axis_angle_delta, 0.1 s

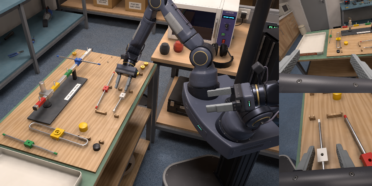R 440 -336 74, 50 62 -61, 78 -63 0, 46. L 295 255 422, 84 -44 -31, -52 -81 -27, 110. Base. Camera 709 816 972, -24 -75 -62, -95 30 1

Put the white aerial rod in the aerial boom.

right position: -0.7 1.1 -0.7; rotation: 0.01 0.01 1.00 3.5
left position: 0.0 0.0 0.0
base: 0.0 0.0 0.0
